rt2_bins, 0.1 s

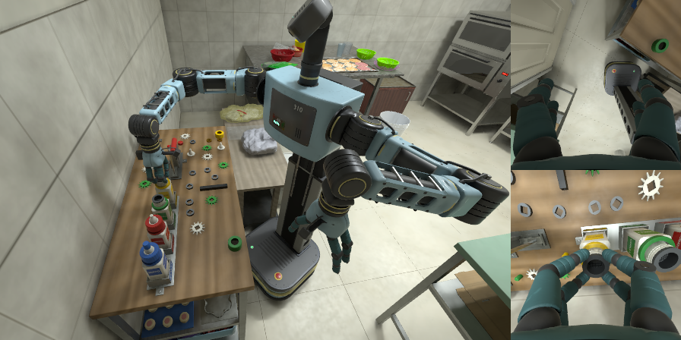R 524 -232 1015, -1 0 -100, 56 83 0, 16, tips 19 -16 131, 19 16 130, -19 16 130, -19 -17 131. L 362 341 1140, 0 0 -100, 0 -100 0, 112, tips 19 66 131, 19 -66 131, -19 -66 131, -19 66 131. Base. Camera 685 458 1628, -51 -55 -66, -76 65 5

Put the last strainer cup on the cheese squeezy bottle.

0 128 128 128 128 128 128 205 128 126 128 128 130 128 128 130 128 128 126 128 128 128 128 128 128 128 0 128 128 128 128 128 128 128 128 128 128 128 128 128 128 128
